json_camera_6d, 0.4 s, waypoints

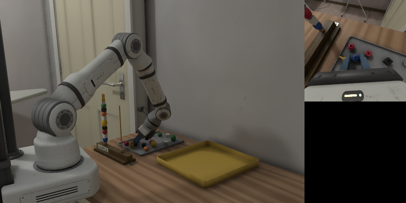R -82 194 1660, -58 69 44, 40 -23 89, 28. Base. Camera 614, -3 -97 -24
{"arm": {"position": [-0.082, 0.194, 1.660], "rotation": [-0.708, -0.691, 0.142, 0.400, -0.228, 0.888], "gripper": 0.028}, "base": [0.000, 0.000, 0.000]}

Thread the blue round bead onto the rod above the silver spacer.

{"arm": {"position": [-0.082, 0.194, 1.660], "rotation": [-0.709, -0.691, 0.143, 0.400, -0.227, 0.888], "gripper": 0.019}, "base": [0.000, 0.000, 0.000]}
